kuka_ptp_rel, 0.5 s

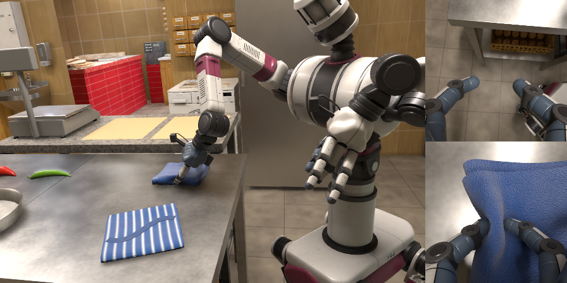R joints 143 14 29 113 87 62 39, 581 -261 -17, 32 -50 -80, -73 -67 13, 14, tips 0 -16 145, 23 103 129, 0 16 147, -23 102 129. L joints 151 71 59 124 108 60 -85, 526 242 150, 40 -41 -82, -71 -71 0, 39, tips 0 29 145, 23 -103 129, 0 -28 147, -23 -102 129. Torso joints 151. Camera 1024 667 446, -50 -80 -32, -83 55 -8

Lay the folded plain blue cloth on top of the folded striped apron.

R: PTP_REL {A1 2.49, A2 1.83, A3 -0.05, A4 2.72, A5 -1.75, A6 -1.10, A7 2.22}
R: GRIP(0.1)
R: SET_thumb({thumb_x 0.0, thumb_y 11.3, thumb_z -5.0})
R: SET_index({index_x 0.0, index_y -4.0, index_z 3.3})
R: SET_middle({middle_x 0.0, middle_y -15.9, middle_z -7.6})
R: SET_ring({ring_x 0.0, ring_y -4.9, ring_z 4.0})
L: PTP_REL {A1 0.10, A2 0.12, A3 0.03, A4 0.13, A5 -0.02, A6 0.08, A7 0.06}
L: GRIP(39.0)
